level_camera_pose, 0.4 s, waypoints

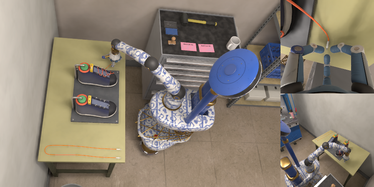R 114 1933 1204, 1 100 0, 13 0 99, 19, tips 0 -17 132, 16 8 133, -16 8 133. Base. Camera 1962, 15 89 44, 99 -17 0
R529983551501600500513500599019t500500500i500500500m500500500 B500500500

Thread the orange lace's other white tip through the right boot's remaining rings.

R527983551498600499443499582019t500501500
